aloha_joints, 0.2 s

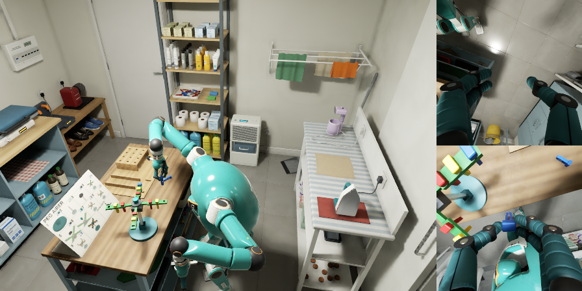R joints 137 77 -73 130 -51 96 37, 305 -157 1106, 1 -2 -100, -67 -75 1, 19, tips 0 -19 145, 12 17 146, -12 17 146. L joints 133 129 -93 123 -72 104 103, 295 465 1042, 1 1 -100, 16 99 1, 59, tips 0 39 145, 12 -37 146, -12 -37 146. Torso joints 425. Base. Camera 322 1119 2201, -23 -78 -58, -96 29 -2
[2.321, 2.253, -1.619, 2.150, -1.253, 1.817, 1.804, 0.47, 0.000, 0.039, 0.145, 0.012, -0.037, 0.146, -0.012, -0.037, 0.146, 2.397, 1.348, -1.266, 2.269, -0.882, 1.668, 0.653, 0.15, 0.000, -0.019, 0.145, 0.012, 0.017, 0.146, -0.012, 0.017, 0.146, 0.425, 0.000, 0.000, 0.000]

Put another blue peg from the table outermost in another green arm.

[2.321, 2.253, -1.620, 2.149, -1.252, 1.816, 1.803, 0.47, 0.000, 0.039, 0.145, 0.012, -0.038, 0.146, -0.012, -0.038, 0.146, 2.433, 1.162, -1.232, 2.148, -0.869, 1.683, 0.557, 0.03, 0.000, -0.006, 0.141, 0.012, 0.008, 0.143, -0.012, 0.007, 0.143, 0.425, 0.000, 0.000, 0.000]
